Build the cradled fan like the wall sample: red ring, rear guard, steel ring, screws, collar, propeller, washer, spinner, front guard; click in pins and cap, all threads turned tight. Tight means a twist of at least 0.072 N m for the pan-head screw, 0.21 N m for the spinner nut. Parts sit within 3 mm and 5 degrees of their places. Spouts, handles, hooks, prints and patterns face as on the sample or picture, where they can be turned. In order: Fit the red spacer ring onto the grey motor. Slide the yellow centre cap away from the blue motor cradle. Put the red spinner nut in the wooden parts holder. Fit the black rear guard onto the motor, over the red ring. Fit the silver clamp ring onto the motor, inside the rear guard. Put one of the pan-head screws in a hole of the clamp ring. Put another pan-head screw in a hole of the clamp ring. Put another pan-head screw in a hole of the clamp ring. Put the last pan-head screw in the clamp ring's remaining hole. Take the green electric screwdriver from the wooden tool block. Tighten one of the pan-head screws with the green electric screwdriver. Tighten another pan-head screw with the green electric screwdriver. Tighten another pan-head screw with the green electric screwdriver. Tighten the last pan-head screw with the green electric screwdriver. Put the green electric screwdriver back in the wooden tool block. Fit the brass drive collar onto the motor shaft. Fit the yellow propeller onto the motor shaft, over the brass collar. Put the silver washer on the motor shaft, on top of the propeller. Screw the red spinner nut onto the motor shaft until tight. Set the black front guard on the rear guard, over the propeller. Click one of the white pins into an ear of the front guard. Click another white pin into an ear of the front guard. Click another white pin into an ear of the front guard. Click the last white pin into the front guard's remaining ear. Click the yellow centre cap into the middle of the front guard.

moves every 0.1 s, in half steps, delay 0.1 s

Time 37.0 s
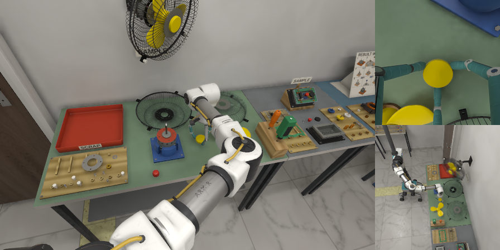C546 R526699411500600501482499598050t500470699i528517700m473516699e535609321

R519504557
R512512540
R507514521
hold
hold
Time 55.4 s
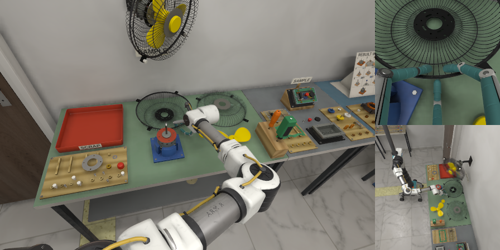C546 R498697430462578550593531521023t500483700i515509700m484509699e545618306

Rt500505500i495498500m504498500
Rt500505500i495498500m504498500
Rt500505500i495497500m504498500
Rt500506500i495497500m504498500
Rt500506500i495497500m504497500
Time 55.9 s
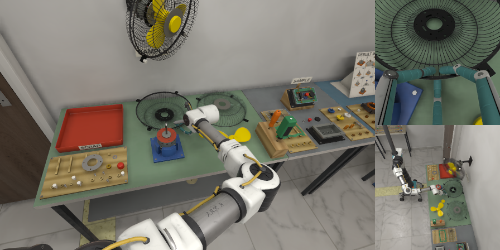C546 R498697431462578550593531521008t500490700i509505700m490506700e545618306

Rt500506500i495497500m500499500
Rt500506497i493497497m506496497
Rt500515493i481490491m519488491
Rt500523488i471484483m531481484
R498494499
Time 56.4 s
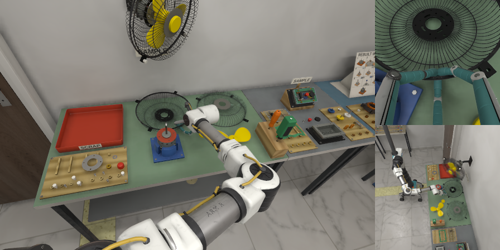C546 R498697430463578550593531521001t500495699i504502699m491506699e545618306

R498478499t500523489i471482483m531481483
R497460497t500519491i474483485m528483485
R498436492t500522490i471481483m531481483
R498416486t500523489i470480482m533481482
R501398471502502501500
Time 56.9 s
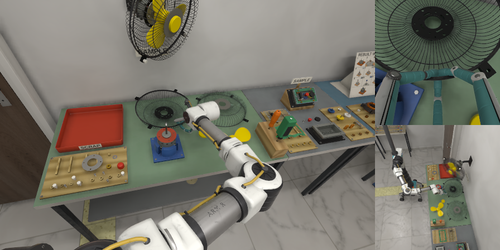C546 R499692430463578550593531520000t500498697i503504699m492505699e546617305

R501386456e535454460
R504378443
R506374434502502500500
R506378426500504500500i470479482
R506382420
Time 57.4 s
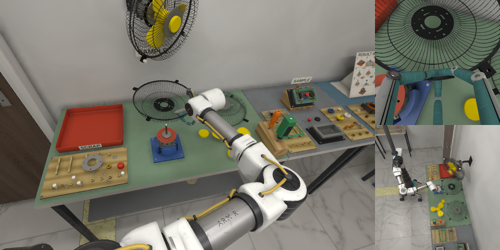C546 R500670421464578551593530519000t500498697i503504699m492506699e553608297

R507394407500504500500
R508404397
R511424383500502500500
R513440375500502500500
R514460368500502500500
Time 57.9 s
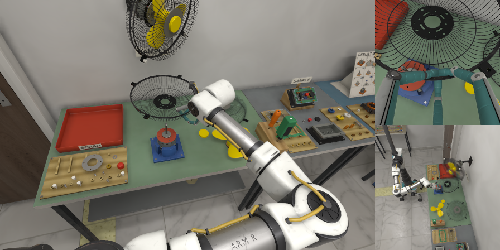C546 R502651403467579551594529516000t500498697i503503699m493505699e560600282

R513476367500502500500
R511486373500502500500i471479482
R508494386500502500500e510472388
R507496405500502500500
R504498427
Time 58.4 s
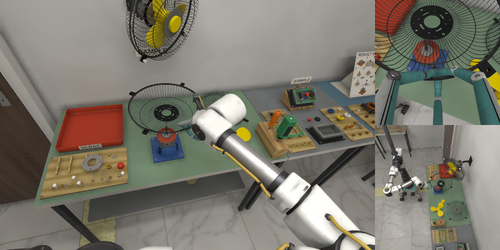C546 R505648378469580551595528514000t500498697i503503699m493505699e565593259

R502498452
hold
hold
R499496496500500502500
Ri471478481
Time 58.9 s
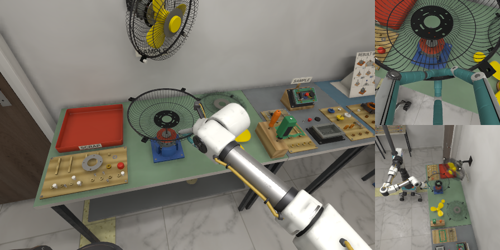C546 R506648371469580551595528514000t500498697i503503699m493506699e565591249

hold
R497498497
R497520495504498499500
R494544493506496499500
R496572493
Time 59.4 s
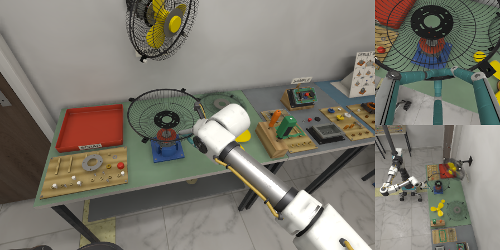C546 R506650371469580551595528514000t500498697i503503699m493505699e565591249

R497584495504496501500
R497584497
R497576497
R497558497
R497542497
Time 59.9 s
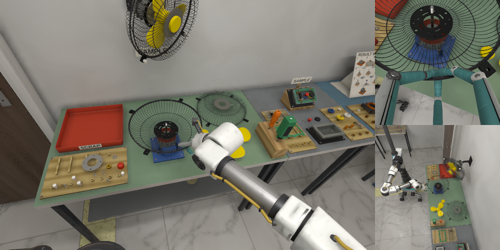C546 R506666370468580551595527516000t500498697i504503699m493505699e565591250

R497528497
R497520497
R497516497m532482482
R495512497
hold
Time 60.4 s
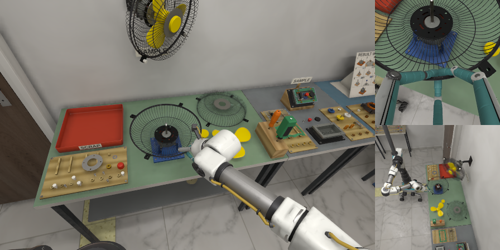C546 R506671370468580551595527516000t500498697i504503699m493505699e565591251

hold
hold
hold
R497492497
R497490497
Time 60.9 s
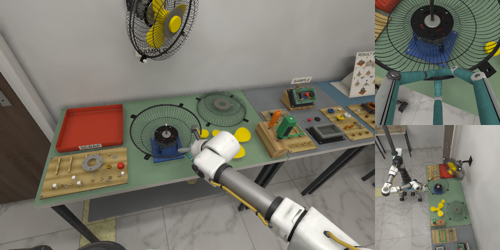C546 R506673370468580552595527516000t500498697i504503699m493505699e565592251

R497492497i471477481
R499498496
hold
hold
R497498497
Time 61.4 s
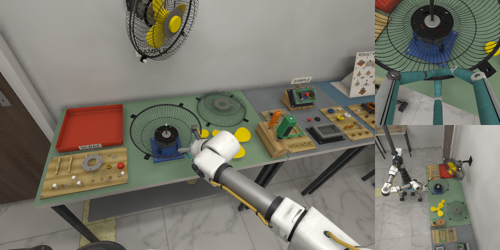C546 R506673370469580552595527516000t500498697i504503699m493505699e565591251

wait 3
R498496499
R498496500
R496496499
R493496498
R494496493
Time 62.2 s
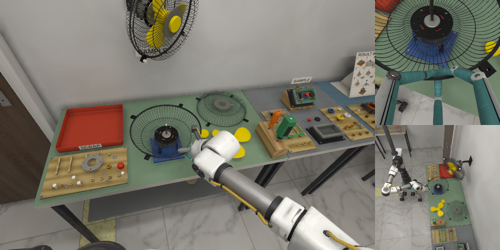C546 R506673370469580551595527516000t500498697i504503699m493505699e565592252

hold
R498496492
R500496494
R503496495
hold
R501496498
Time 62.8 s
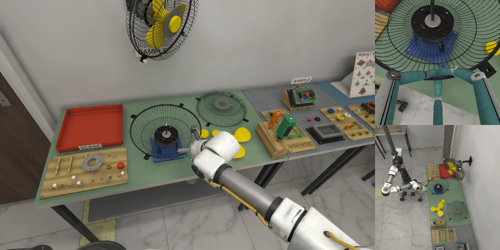C546 R506673370469580552595527516000t500497697i504503699m493505699e565591251

R500496500
hold
R497496497
hold
hold
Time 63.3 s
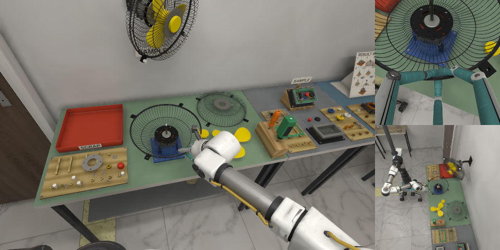C546 R506673370468580552595527516000t500498697i504503699m493505699e565591251

hold
R497484497
R497474495
R497474497
hold
hold
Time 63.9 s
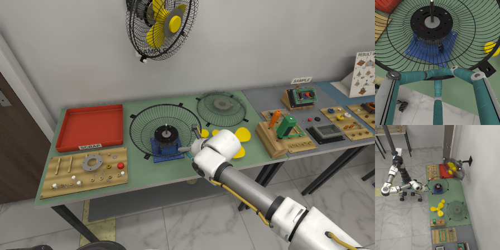C546 R506671370469580551595527516000t500498697i504503699m493505699e565591251

R498494499
hold
Ri471477481
hold
R496502499502502501500
R496508499
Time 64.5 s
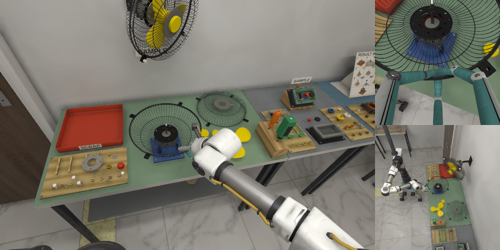C546 R506670370468580551595527516000t500498697i504502699m493505699e565591251

R496510499501502504500
hold
hold
R497496497
hold
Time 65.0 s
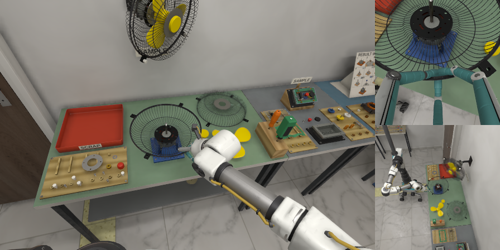C546 R506672370468580551595528515000t500498697i504502699m493505699e565591251

hold
R500496498
R500496500
hold
R498498499
R498504499
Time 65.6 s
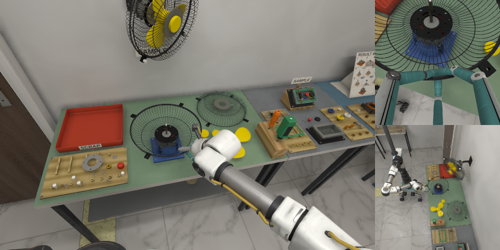C546 R506672371468580551595528515000t500498697i504502699m493505699e565591251

R497508497
hold
hold
hold
hold
R498498499502500500500t500512495i485488492m517491493
